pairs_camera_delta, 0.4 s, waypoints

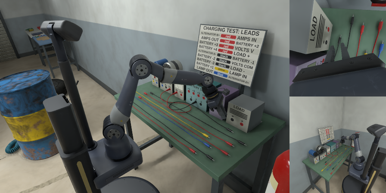R 421 99 1034, 53 82 22, -49 51 -71, 22. Base. Camera 723, -10 -87 -48

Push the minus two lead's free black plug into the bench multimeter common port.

position x=+28 y=+42 z=+1 rotation rx=+1.0 ry=+7.5 rz=+3.8 | base forward=+0 left=+0 turn_left=+0.0
